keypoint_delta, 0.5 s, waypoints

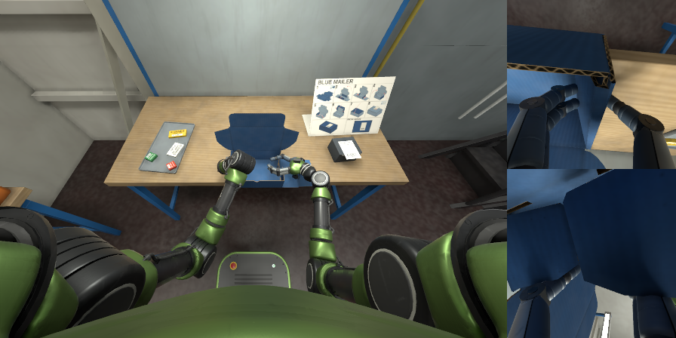R 88 676 456, -95 19 26, -28 -9 -96, 31, tips 0 -24 145, 12 24 146, -12 24 147. L -107 716 437, 2 92 40, -100 2 1, 34, tips 0 26 145, 12 -27 147, -12 -24 146. Base. Head 0 58. Camera 1556, 0 85 53, 100 0 0

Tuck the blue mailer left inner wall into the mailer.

R500511500498496499499495499t500500500i500499500m500500500 L498507499506499500492500501t500496500i500502499m500504500 B500500500
